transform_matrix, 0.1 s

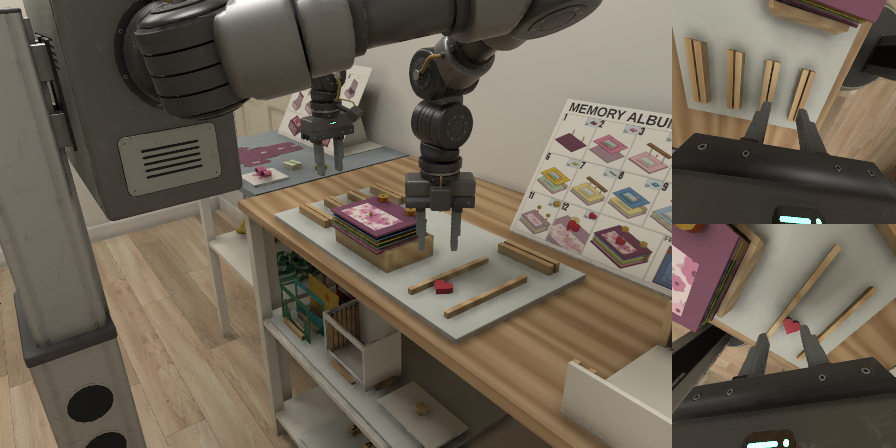R 458 -206 97, 0 0 -100, 77 -64 0, 43. L 479 172 133, 0 0 -100, -100 -1 0, 36. Base. Camera -115 -812 512, 47 78 -41, 84 -54 -5
right matrix: 0.641 0.767 -0.004 0.458 0.767 -0.641 -0.001 -0.206 -0.003 -0.003 -1.000 0.097; gripper: 0.043
left matrix: 0.008 -1.000 0.003 0.479 -1.000 -0.008 -0.004 0.172 0.004 -0.003 -1.000 0.133; gripper: 0.036
base: 0.000 0.000 0.000

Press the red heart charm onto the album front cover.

right matrix: 0.257 0.966 -0.004 0.453 0.966 -0.257 -0.002 -0.218 -0.003 -0.003 -1.000 0.090
left matrix: 0.008 -1.000 0.003 0.478 -1.000 -0.008 -0.003 0.172 0.004 -0.003 -1.000 0.133
